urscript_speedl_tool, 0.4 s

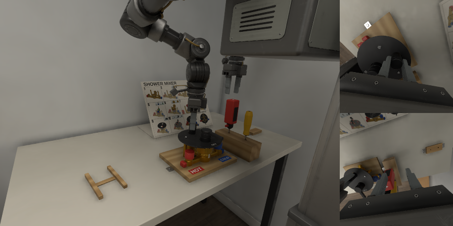R 296 132 845, 0 100 0, 85 0 53, 50. L 103 253 687, 0 100 1, 18 -1 98, 29. Base. Camera 386, 1 29 96, 100 -4 0

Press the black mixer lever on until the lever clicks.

speedl(in_tool([0.000, 0.000, 0.000, 0.00, 0.00, 0.00]), a=5) # right
rq_move(139) # right
speedl(in_tool([0.000, 0.000, -0.030, 0.00, 0.00, 0.00]), a=5) # left
rq_move(209) # left
set_base([0.000, 0.000, 0.000])
